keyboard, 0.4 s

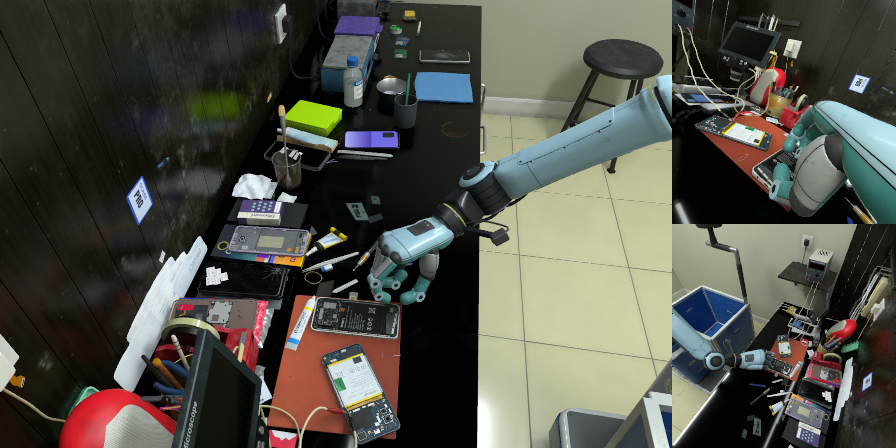R 71 749 570, -30 85 -43, -87 -43 -23, 10, tips 21 36 128, 21 75 130, 7 52 88, -12 48 78, -25 46 71. Camera 801, -3 69 72, 100 4 0

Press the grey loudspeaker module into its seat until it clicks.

> a1 r2 i1 q1 j2
